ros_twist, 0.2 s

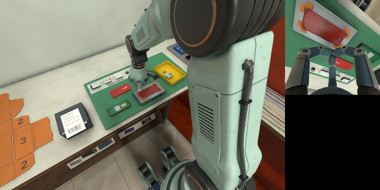R 426 -50 857, 1 -1 -100, 0 100 -1, 9, tips 0 -12 132, 11 6 133, -11 6 133. Base. Camera 46 171 1384, 50 -32 -81, -53 -84 0

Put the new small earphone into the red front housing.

twist: {linear: {x: -0.112, y: 0.035, z: -0.050}, angular: {x: 0.00, y: 0.00, z: 0.00}}
gripper: {position: 0.000}
thumb: {thumb_x: 0.000, thumb_y: 0.000, thumb_z: 0.000}
index: {index_x: 0.000, index_y: 0.000, index_z: 0.000}
middle: {middle_x: 0.000, middle_y: 0.000, middle_z: 0.000}
cmd_vel: {linear: {x: 0.000, y: 0.000}, angular: {z: 0.00}}
